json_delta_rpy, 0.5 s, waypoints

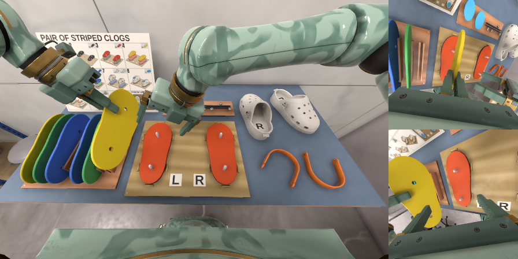R 392 86 174, 0 51 -86, 0 -86 -51, 110. L 428 226 199, 4 -43 -90, -2 -90 43, 6. Base. Head 0 55. Camera 180 1 456, 57 0 -82, 0 -100 0

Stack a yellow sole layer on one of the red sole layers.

{"right": {"position": {"x": 2.0, "y": 28.0, "z": 16.0}, "rotation": {"roll": 4.9, "pitch": 0.1, "yaw": 0.0}}, "left": {"position": {"x": 5.0, "y": -45.0, "z": -15.0}, "rotation": {"roll": -20.0, "pitch": 1.8, "yaw": -1.1}, "grip": 0.07}, "base": {"forward": 0.1, "left": 0.0, "turn_left": 0.0}}
